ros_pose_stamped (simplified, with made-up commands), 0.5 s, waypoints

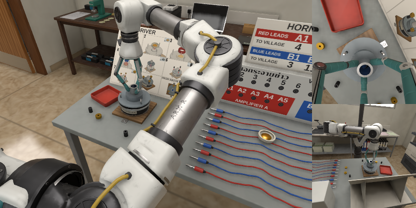R 624 -27 929, 0 0 -100, 39 -92 0, 29, tips 0 -20 198, 20 11 199, -17 10 199. Base. Camera 0 -333 1385, 75 25 -61, 32 -95 0
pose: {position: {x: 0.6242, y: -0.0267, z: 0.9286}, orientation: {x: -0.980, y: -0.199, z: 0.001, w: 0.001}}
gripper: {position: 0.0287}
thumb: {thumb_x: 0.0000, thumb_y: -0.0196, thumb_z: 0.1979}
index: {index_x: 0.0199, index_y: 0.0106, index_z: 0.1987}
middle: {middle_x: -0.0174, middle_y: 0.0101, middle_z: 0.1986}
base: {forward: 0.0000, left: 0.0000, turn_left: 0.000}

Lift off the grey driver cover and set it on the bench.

pose: {position: {x: 0.6132, y: -0.0355, z: 1.0258}, orientation: {x: -0.980, y: -0.199, z: 0.000, w: 0.002}}
gripper: {position: 0.0133}
thumb: {thumb_x: 0.0000, thumb_y: 0.0023, thumb_z: 0.1901}
index: {index_x: -0.0121, index_y: -0.0060, index_z: 0.1849}
middle: {middle_x: 0.0125, middle_y: -0.0058, middle_z: 0.1856}
base: {forward: 0.0001, left: -0.0001, turn_left: 0.000}
